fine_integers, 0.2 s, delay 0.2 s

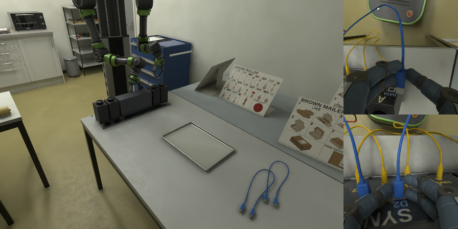R 436 -7 827, -4 15 -99, -26 95 15, 14, tips 0 -19 145, 12 13 147, -12 12 146. L 315 220 896, 1 -20 -98, -8 98 -20, 7, tips 0 14 144, 12 -7 146, -12 -12 146. Base. Camera 1769 -457 1479, -75 42 -51, 48 88 3
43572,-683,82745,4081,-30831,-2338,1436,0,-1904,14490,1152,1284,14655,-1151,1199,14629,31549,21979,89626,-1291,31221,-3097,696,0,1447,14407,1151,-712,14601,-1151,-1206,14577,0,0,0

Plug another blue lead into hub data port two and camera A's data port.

39803,-1717,86903,3742,-31490,-2989,1933,0,-1879,14491,1151,1741,14651,-1151,1779,14628,35405,18601,84526,-2612,31014,-2528,0,0,-32,13716,1152,469,14029,-1152,-63,14100,-27,-2,0
